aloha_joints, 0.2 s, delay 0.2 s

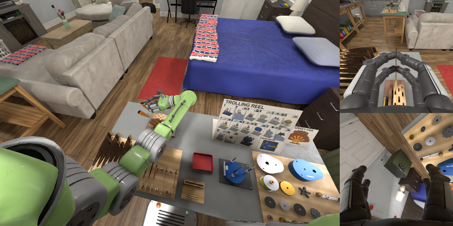R joints 80 -5 57 74 148 104 14, 180 -760 276, 11 -63 -77, 63 64 -44, 126, tips 18 -74 147, 18 74 147, -18 74 147, -18 -74 147. L joints -19 19 45 29 62 138 -48, 583 249 233, 1 91 -42, 100 -2 -1, 0, tips 18 4 145, 18 -7 145, -18 -6 145, -18 5 145. Torso joints 830. Base. Head 12 52. Camera 107 13 814, 60 13 -79, 21 -98 0
[-0.337, 0.329, 0.790, 0.503, 1.088, 2.413, -0.838, 0.00, 0.018, 0.004, 0.145, 0.018, -0.007, 0.145, -0.018, -0.006, 0.145, -0.018, 0.005, 0.145, 1.401, -0.087, 1.001, 1.290, 2.575, 1.820, 0.250, 1.00, 0.018, -0.074, 0.147, 0.018, 0.074, 0.147, -0.018, 0.074, 0.147, -0.018, -0.074, 0.147, 0.830, 0.000, 0.000, 0.000, 0.208, 0.906]

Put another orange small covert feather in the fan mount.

[-0.341, 0.328, 0.782, 0.507, 1.098, 2.412, -0.827, 0.00, 0.018, -0.025, 0.124, 0.018, 0.037, 0.107, -0.018, 0.038, 0.109, -0.018, -0.036, 0.112, 1.400, -0.087, 1.001, 1.290, 2.575, 1.820, 0.250, 1.00, 0.018, -0.074, 0.147, 0.018, 0.074, 0.147, -0.018, 0.074, 0.147, -0.018, -0.074, 0.147, 0.830, 0.000, 0.000, 0.000, 0.207, 0.906]
